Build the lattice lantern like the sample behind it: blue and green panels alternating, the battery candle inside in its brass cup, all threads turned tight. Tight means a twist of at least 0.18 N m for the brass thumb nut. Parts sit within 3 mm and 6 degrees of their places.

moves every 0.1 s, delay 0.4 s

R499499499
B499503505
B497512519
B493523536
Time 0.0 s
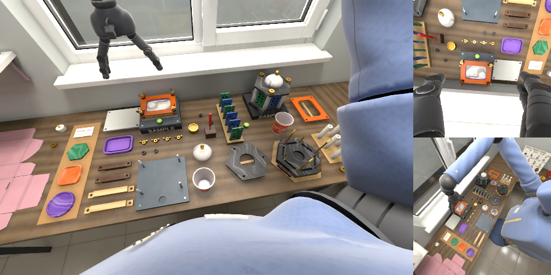C557 R438581372499600499402499480152t500408677i515590678m485590678e544470356

B490531551
B488536560
B487539563
B488537560
R503498499 B490530550
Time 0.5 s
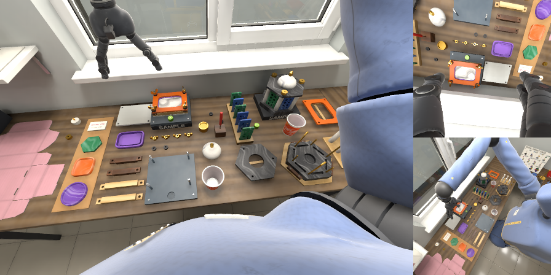C557 R436581371499600499402498480152t500408677i515590678m485590678e547470355

B493521535
B497511517
hold
hold
hold
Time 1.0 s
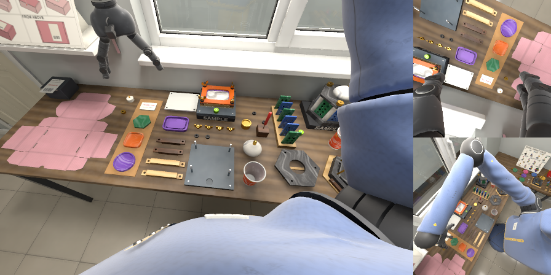C557 R438581371500600500402500480152t500408677i515590678m485590678e546470356

hold
hold
hold
hold
hold
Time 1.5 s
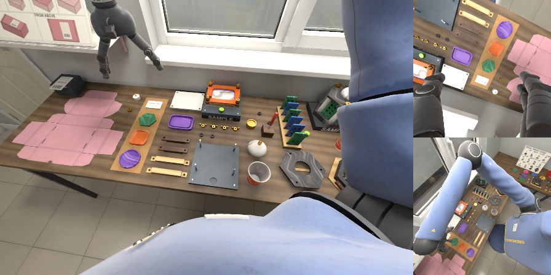C557 R438581372499600499402499480152t500408677i515590678m485590678e544470356

R496507504501499501500t500507500i500494500m500494500
R491516510502497502500t500512500i500488500m500488500
R486526517504494505500t500511500i500489500m500489500
R483534523507491507500t500509499i500490499m500490499
R482538527508489509500t500507500i500489500m500489500e502525515
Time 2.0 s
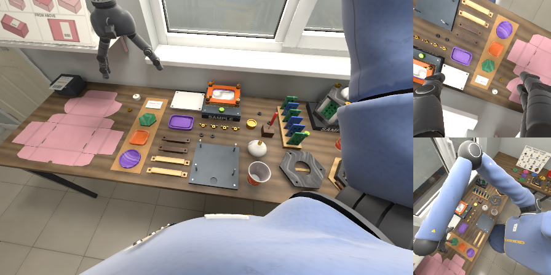C557 R437581372499600500402499480152t500408677i515590678m485590678e544470356

R481539527510488510500t500506500i500489500m500489500
R481539526511488510500t500506500i500488500m500488500
R482538525511488509500t500507500i500489500m500489500
R481539526512488509500t500507500i500489500m500489500e503530515
R480539527512489509500t500508500i500488500m500488500e502531514
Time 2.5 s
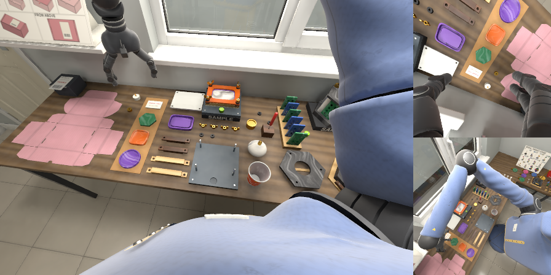C557 R429598384488599508407491465125t500424677i515572678m485572678e543480362

R479541528512490508500t500508500i500488500m500488500e499535514
R479542530511491507500t500509500i500488500m500488500e495538514
R477541530508493506500t500509500i500488500m500488500e489538512
R477539529505496504500t500509500i500489500m500489500
R478534525t500509500i500495500m500495500
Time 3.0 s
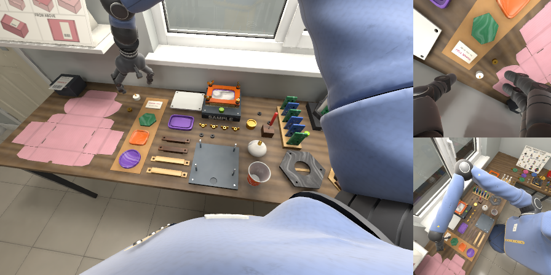C557 R418620399469592523418487444097t500435677i515555678m485555678e544495369

R481527521502500501500t500509500i500496500m500496500
R486519515t500511500
R490512510t500502500i500499500m500499500
R493507506t500503499i500496499m500496499e490509500
R495505504t500504500i500499500m500499500
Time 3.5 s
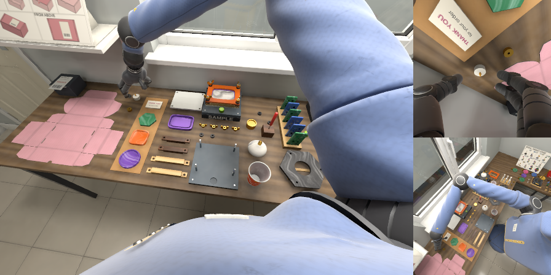C557 R407639414462588528424487436071t500447677i515541678m485541678e536513374

Rt500505500
Rt500505500
Rt500503499i500497499m500497499
Rt500502500i500500499m500500499
Ri500501500m500501500
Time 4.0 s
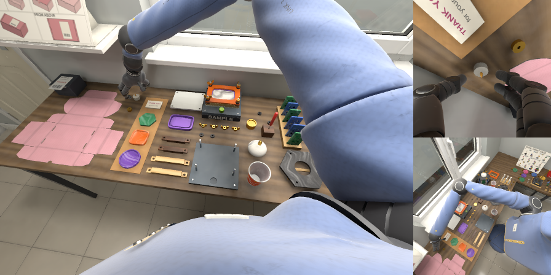C557 R402647420461588529424488436059t500456677i515538678m485538678e530520375

hold
Ri500501501m500501501
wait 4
R498498498
hold
hold
hold
R499504501
R498509503
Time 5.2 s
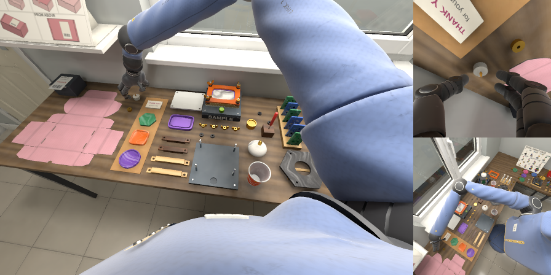C557 R402647419461587529424488436056t500460677i515539678m485539678e530520375

R496512503
R494512503
R493512503
R494510503
R497505501
hold
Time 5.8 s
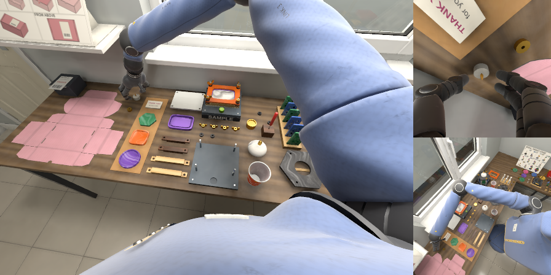C557 R401650421461587529424488436056t500460677i515539678m485539678e529523375

Rt500499500
hold
Ri500493500
Rt500501500i500495501
Rt500505502i500495501
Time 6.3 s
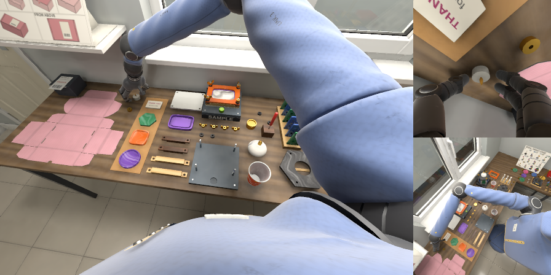C557 R399655422461587529424488436055t500461677i515539678m485539678e526527375

Ri500495501
Ri500494500
Ri500493499
Ri500493499
Ri500493500
Ri500494500
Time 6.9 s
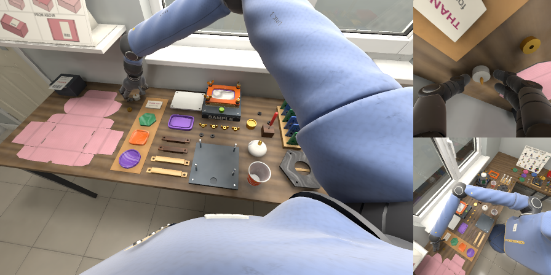C557 R399654423461587529424488436049t500464678i515532679m485539678e526527375

Ri500494499
Ri500493499
Ri500493499
Ri500493499
Ri500493498
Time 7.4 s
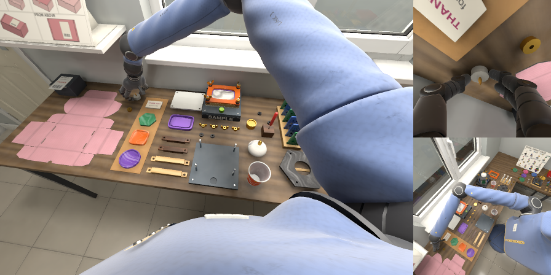C557 R399654423462587530424488436043t500464678i515522679m485539678e526527375

Ri500494498
R499500499i500495498
R499499499
hold
hold
R503491496e503495500
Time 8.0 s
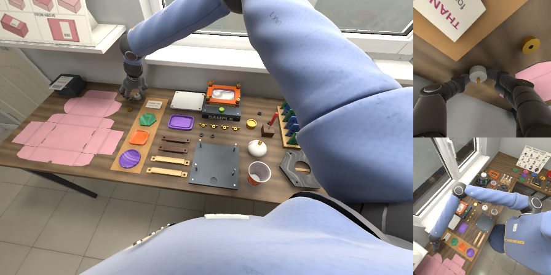C557 R399654423462587530424488436042t500464679i515518679m485539678e526527375

R507484491e508488500
R515480481499504500500e512484500
R521482471498509499500
R521481468496515498500i499496499
R518481468495521497500
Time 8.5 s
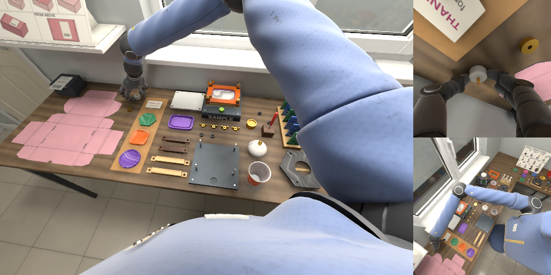C557 R400653422461588529424488436042t500463679i515518678m485539678e527525375

R513482470496524496500e484486493
R511483471497525496500e477485491
R509482472498526497500
R508482473499526497500
R507482474500525497500
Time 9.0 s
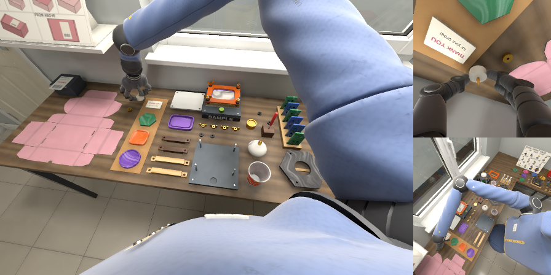C557 R409644410468589532414487450042t500463679i515518678m485539678e532516374

R506482473501525498500e468487486
R505481472502525498500e462474478
R505479471504525498500e456462469
R504478470505525499500e455458463
R505478469505523499500e458461462
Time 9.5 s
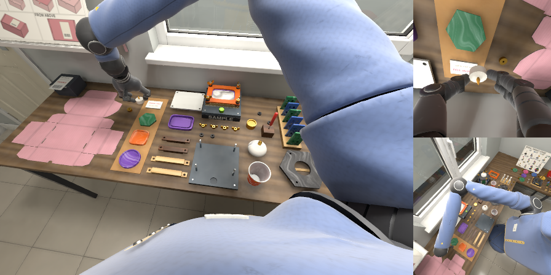C557 R416634394490592539401489499042t500463679i515518678m485539678e522509370

R504481475504517499500e470475472
R503486482502512499500e483489485
R502493490
R501497497500502500500
R501499499
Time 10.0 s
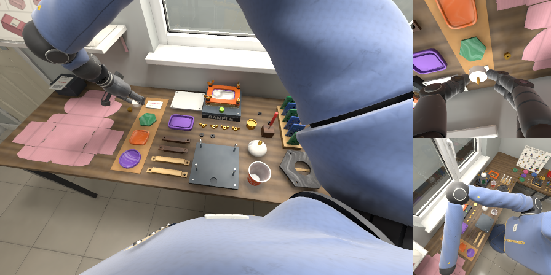C557 R421624379510589545410489542042t500463679i515518678m485539678e502489354

hold
hold
hold
hold
hold
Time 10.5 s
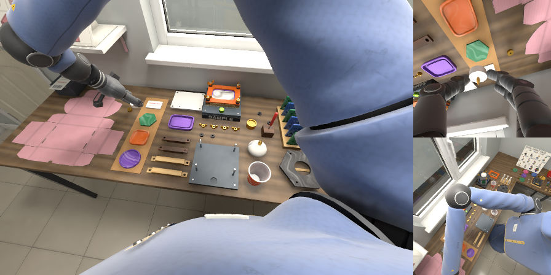C557 R422621375515588545415488551042t500463679i515518678m485539678e498486350

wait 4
B500500498
B499500490
B497500479
B495500467
B494499457
B493499448
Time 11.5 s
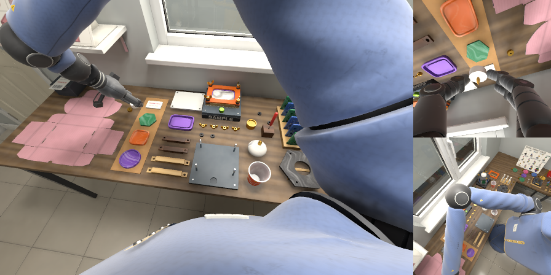C557 R422621375515588545415488551042t500463679i515518678m485539678e498486350

B492499439
B491500432
B491500428
B490499424
R500499499 B489499422
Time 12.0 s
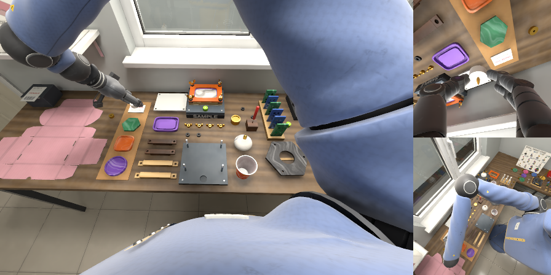C557 R422621374515588545415488551042t500463679i515518678m485539678e498486350

B489499422
B490499424
B491499427
B491499432
B492499439
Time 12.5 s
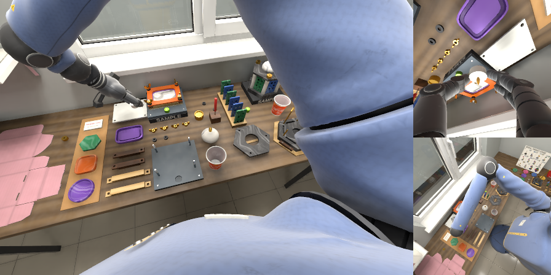C557 R422621374515588545415488551042t500463679i515518678m485539678e498486350

R500499499501500499500 B493500447
B494500457
B495499467
B497499478
B499500489
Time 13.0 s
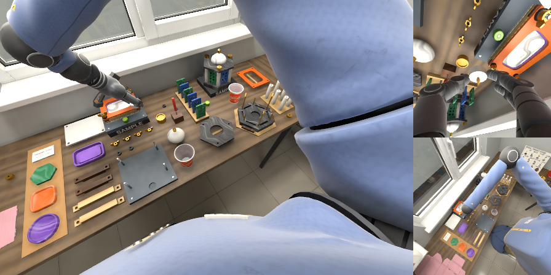C557 R422621375515588545415488551042t500463679i515518678m485539678e498486350

R499499499
hold
hold
hold
hold
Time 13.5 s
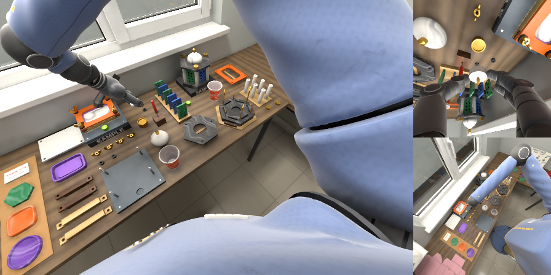C557 R422621375515588546415488551042t500463679i515518678m485539678e497486350

hold
R497507498
R494517496500500499500
R493528496
R494535497500500499500e482526503
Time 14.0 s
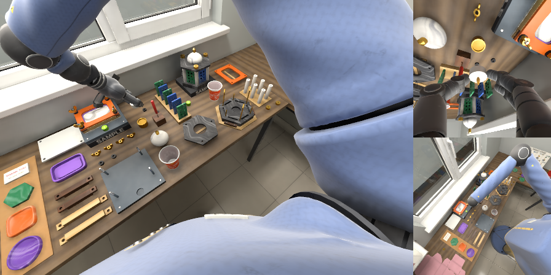C557 R422621375516588546415488551042t500463679i515518678m485539678e497486349

R497536498e484526503
R499531498
R500523498
R501516499
R501510499
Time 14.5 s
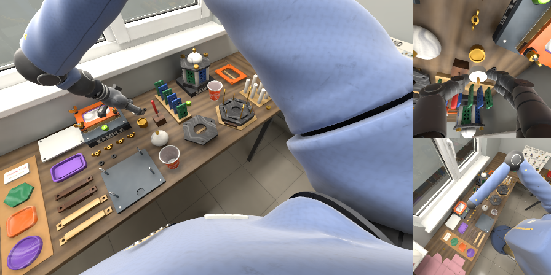C557 R419633374517588545415490551042t500463679i515518678m485539678e491494350

R500506499
hold
hold
hold
hold
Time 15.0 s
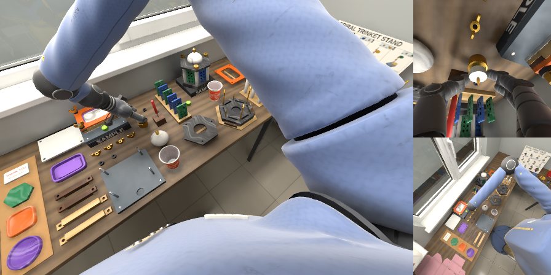C557 R419645373517588545415490551042t500463679i515518678m485539678e487503352

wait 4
R501499499
hold
hold
hold
R501500500500500499500
R501502500
R501503499
R501503499
R500503499
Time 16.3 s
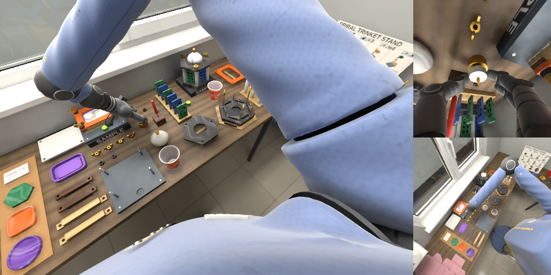C557 R419646373517588545415490551042t500463679i515518678m485539678e487504352

R500504499
R500503499
hold
hold
hold
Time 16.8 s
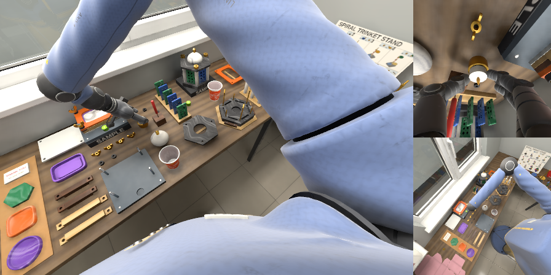C557 R420648374518587545415491551042t500463679i515518678m485539678e487505352

Rt500491500i500504500m500504500
Ri500504499
Rt500490500
Rt500493499i500504499
Rt500498498i500506500
Rt500502498i500506500
